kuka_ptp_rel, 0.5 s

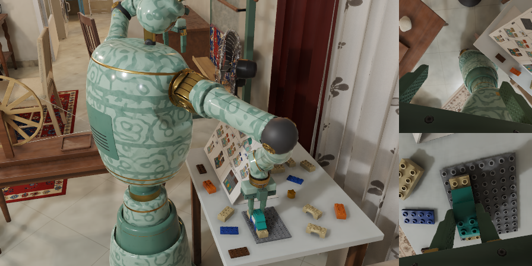R joints 47 92 -97 130 -150 57 -22, 223 -397 62, 0 0 -100, 89 -45 0, 30. L joints 131 54 -84 124 -105 133 -154, 351 222 488, 1 1 -100, 1 -100 -1, 110. Torso joints 333. Base. Camera -568 -1041 932, 56 67 -49, 76 -64 -1

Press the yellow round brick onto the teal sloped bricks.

R: PTP_REL {A1 0.24, A2 0.67, A3 0.36, A4 1.02, A5 -0.04, A6 0.89, A7 -0.20}
R: GRIP(42.5)
L: PTP_REL {A1 -0.02, A2 0.18, A3 0.01, A4 0.14, A5 0.01, A6 -0.03, A7 -0.01}
